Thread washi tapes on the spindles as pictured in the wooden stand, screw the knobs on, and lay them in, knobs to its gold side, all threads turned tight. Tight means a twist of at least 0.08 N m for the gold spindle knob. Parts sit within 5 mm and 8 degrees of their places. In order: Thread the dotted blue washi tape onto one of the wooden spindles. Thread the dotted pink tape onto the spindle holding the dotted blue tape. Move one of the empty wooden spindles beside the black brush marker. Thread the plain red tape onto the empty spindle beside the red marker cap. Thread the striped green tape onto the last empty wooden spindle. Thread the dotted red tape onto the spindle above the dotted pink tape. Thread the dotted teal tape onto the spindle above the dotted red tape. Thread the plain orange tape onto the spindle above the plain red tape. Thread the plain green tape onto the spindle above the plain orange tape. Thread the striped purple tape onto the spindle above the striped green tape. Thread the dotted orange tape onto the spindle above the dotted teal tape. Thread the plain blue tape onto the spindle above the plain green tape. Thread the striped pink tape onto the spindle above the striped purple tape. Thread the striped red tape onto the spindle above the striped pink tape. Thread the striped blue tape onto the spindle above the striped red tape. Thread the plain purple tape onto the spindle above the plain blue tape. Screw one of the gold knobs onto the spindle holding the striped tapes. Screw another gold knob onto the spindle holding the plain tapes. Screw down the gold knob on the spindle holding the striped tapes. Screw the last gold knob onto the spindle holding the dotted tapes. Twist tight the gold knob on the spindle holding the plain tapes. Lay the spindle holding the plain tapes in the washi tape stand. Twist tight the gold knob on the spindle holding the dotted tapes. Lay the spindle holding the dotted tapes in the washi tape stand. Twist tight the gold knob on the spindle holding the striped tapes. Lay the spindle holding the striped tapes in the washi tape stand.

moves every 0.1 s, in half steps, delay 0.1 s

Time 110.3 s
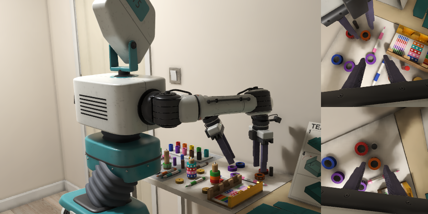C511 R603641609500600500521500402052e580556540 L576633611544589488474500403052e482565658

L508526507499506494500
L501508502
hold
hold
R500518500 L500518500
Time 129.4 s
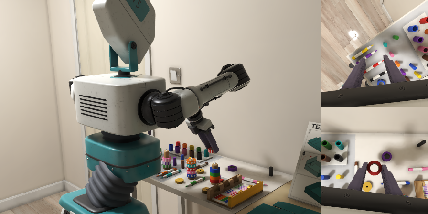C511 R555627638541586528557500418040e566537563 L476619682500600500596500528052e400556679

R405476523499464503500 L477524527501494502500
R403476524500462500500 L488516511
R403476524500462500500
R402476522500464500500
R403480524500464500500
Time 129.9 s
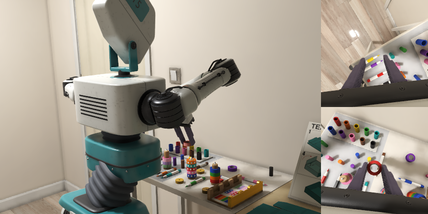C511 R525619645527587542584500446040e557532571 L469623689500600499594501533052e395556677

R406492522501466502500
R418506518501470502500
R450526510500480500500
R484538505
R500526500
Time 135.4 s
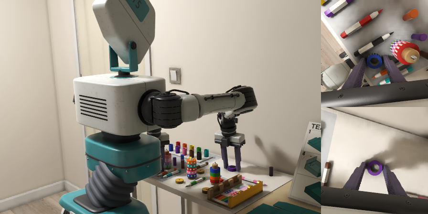C511 R579651636511599513576500435051e573556557 L492651636500600500594500533052e433572681

hold
hold
hold
hold
R499496498 L500496500500500500497
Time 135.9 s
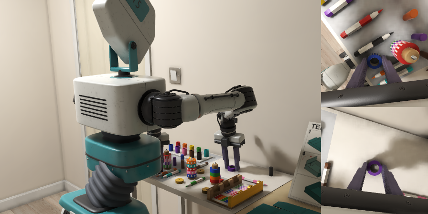C511 R579651636512598513576499435041e572556557 L492651636500600500594500533041e433572681

R499482498 L500480500
R496464493500498500500 L500456500
R481446476501494502500e516454468 L500428500
R468436456501488502500 L501408502
R459438441500486500500 L507404508500492500500
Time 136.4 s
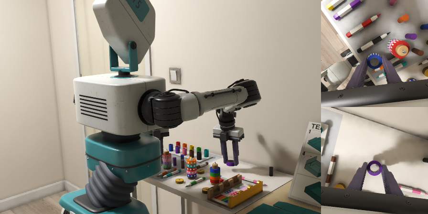C511 R575639630511598514579500439041e576547550 L492636636500600500594500533041e433565683

R453442435498486501500 L519412517500484500500
R452446433498486501500 L543440538498476501500
R452448433498486501500 L561474557498470501500
R451448431498488501500 L552502550501474502500e526494497
R450452430498488501500 L535516533503482501500e520498498
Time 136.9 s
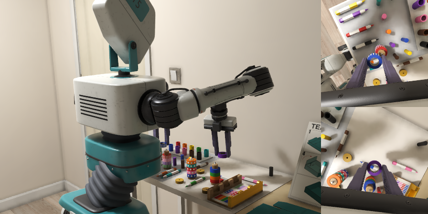C511 R562624612510598516586500450041e580536533 L503623647499600499585501553041e437559683

R454468432498488501500e501476451 L518514515
R460488442497488502500e503484461
R476512467
R491532489498498501500
R497526499
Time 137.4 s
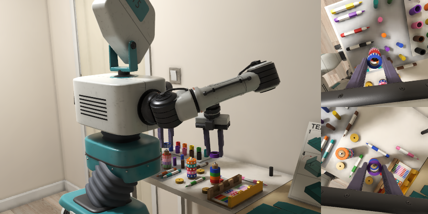C511 R554622600508598516590500456041e581533525 L505625649500600500583500556041e438559683

hold
hold
hold
R503514501 L500514500499498498500
R504528500 L497528499
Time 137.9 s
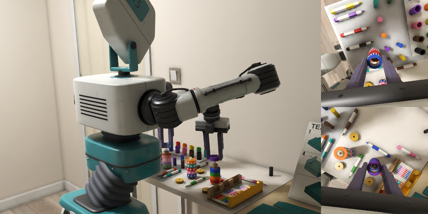C511 R554624600508598516590500457041e581534526 L505625649500600500583500556041e438559683

R502534499 L498534501500498500500
R500532500 L500532500
R500524500 L502524499
R500516500500498500511 L500516500500500500511
L500508500
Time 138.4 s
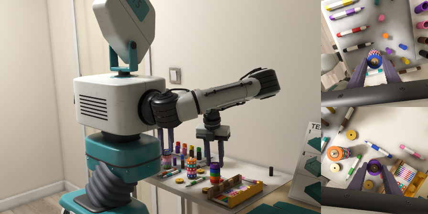C511 R554633600507599515590500457041e582539527 L505633649500600500582500557041e438562682

R500502500
hold
hold
hold
R500496500 L500496500
R499480498 L500482500
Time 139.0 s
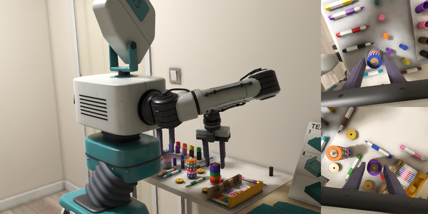C511 R554633600507599516591500457052e582539527 L505634649500600500582500557052e438563682

R498464489497496502500 L500464500
R496456461490486503500 L500444493500496500500
R491458429487478505500e497474444 L501434481500492500500
R489470409485474506500 L496462449500484500500
R490482407484476505500 L491500420500476500500
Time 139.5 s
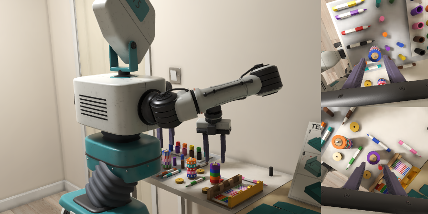C511 R553623589503600509595500469052e581534515 L505621645501600500579499561052e440558682

R492498426486480504500 L486520409500474500500
R495510452489486502500 L484524410498474501500
R498510476494494501500 L491530413498474501500
R499504491 L506536418500470500500
R501502497498500501500 L529538435500468500500
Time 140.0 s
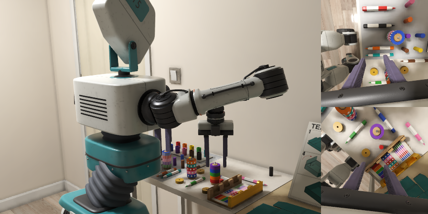C511 R551623574500600501598500482052e581535508 L502627621500600500561499579052e456563677

L550540450497468499500
L559542461497468499500
L555540468500470500500
L539536475500476500500
L521528481501484497500
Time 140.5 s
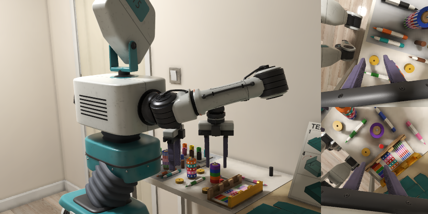C511 R551623574500600500598500482052e581535508 L514637609499600500537500593052e469570669

L507516492
L501504497499498498500
hold
hold
L501516502
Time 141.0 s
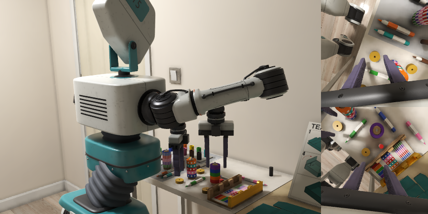C511 R551623574500600500598500482052e581535508 L517641607500600500530500595052e471572666

L501532502500502500500
L500538500
L500534500
L502526499
L502516499
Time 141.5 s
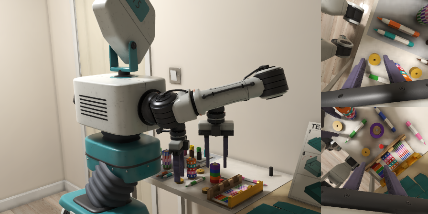C511 R551623574500600500598500482052e581535508 L517649607500600500531500595052e470576666

L500508500
hold
hold
L500500500500500500472
hold
hold
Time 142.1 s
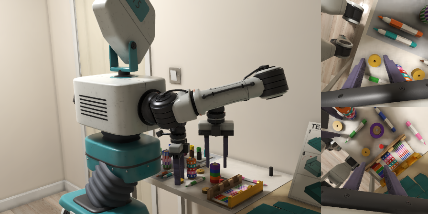C511 R551623574500600500598500482052e581535508 L517651607500600500531500595052e470577665

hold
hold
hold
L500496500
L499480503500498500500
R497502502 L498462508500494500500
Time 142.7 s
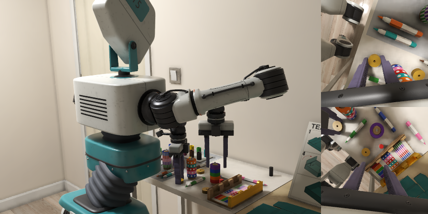C511 R551623574500600500598500482052e581535508 L517650607500600500531500595035e470576666

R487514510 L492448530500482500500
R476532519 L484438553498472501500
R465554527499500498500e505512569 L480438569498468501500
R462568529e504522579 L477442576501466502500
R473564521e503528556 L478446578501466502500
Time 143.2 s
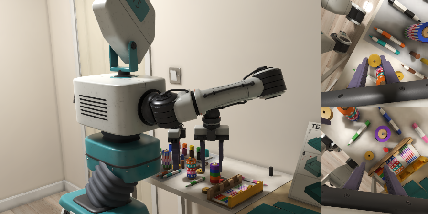C511 R546630578500600500598500482052e582537518 L514636617501600499512501599036e462570673

R487550510 L476448579501466502500
R495526503 L476448579501466502500
L477452580501468502500
L480468577500470500500
L481488567500472500500
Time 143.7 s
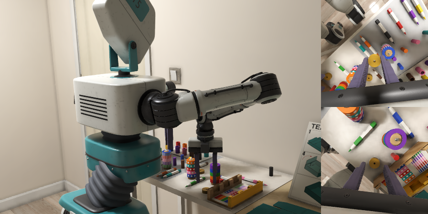C511 R542641581501600500598499482052e582542526 L508622639500600500479500598035e445562681

L488514539501484502500
L497532511
L500524500
L500508500
hold
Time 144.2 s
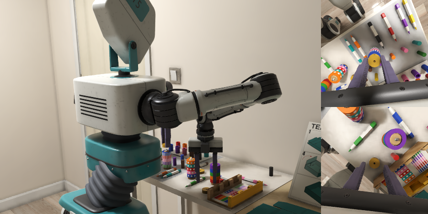C511 R542641581501600500598499482052e582542526 L505625649500600500467500594035e438563682

hold
R501518502501500502500
R501536502
R501540502
R500534500
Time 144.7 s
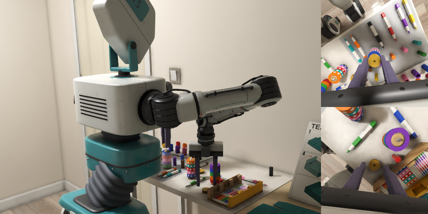C511 R543647581500600500598500482052e583546527 L505625649500600500467500594035e438563682

R500526500
R500516500
R500506500
R500502500
hold
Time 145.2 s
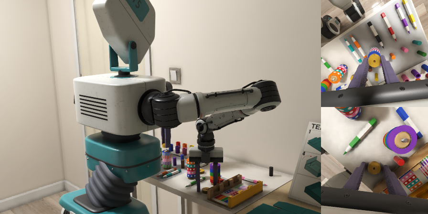C511 R543651581500600500598500482052e583548528 L505625649500600500467500594035e438563682

R500500500500500500472
hold
hold
hold
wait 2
R500488500
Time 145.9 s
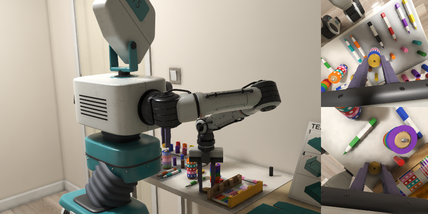C511 R543651581500600500598500482035e583548528 L505625649500600500467500594035e438563682

R500468500
R501442502500504500500
R503418505500508500500e497450479
R509404516498508501500e492444486
R518404527498508501500e489448493
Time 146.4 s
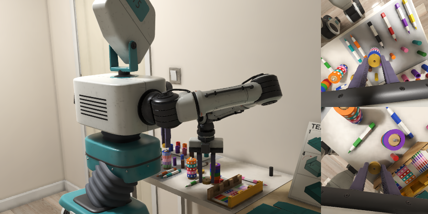C511 R543636582500600501598500478035e582538524 L505624649500600500467500594035e438562682

R530426547500510500500
R543460570500510500500
R543490570500508500500
R532510551500506500500
R520514530
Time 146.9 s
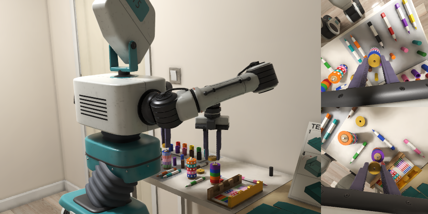C511 R552623597499600500595501470035e580535531 L505625649500600500467500594035e438563682

R507508512
hold
R500502500
hold
R502504499 L500506500500498500500
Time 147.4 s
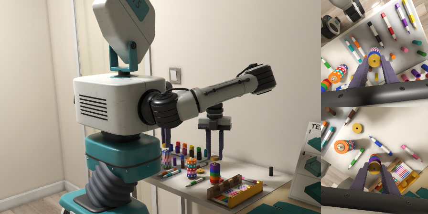C511 R554625600499600500595501470035e580536532 L505625649500600500467500594035e438563682

R502510499499502498500 L500514500
R500516500 L500516500
R500514500 L500514500
R500512500 L500512500
R500510500 L500512500
